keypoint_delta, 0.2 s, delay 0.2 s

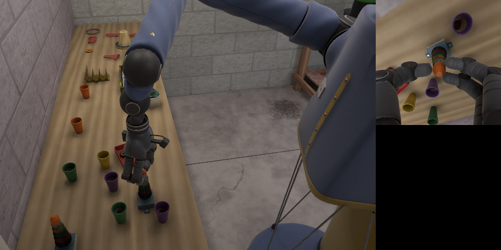R -130 680 648, 0 100 0, -31 0 -95, 19, tips 0 -22 159, 15 20 160, -15 19 160. Camera 1556, 0 60 80, 100 -1 0

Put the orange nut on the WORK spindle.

R499500499466500503531500500t500501499i500500500m500501500
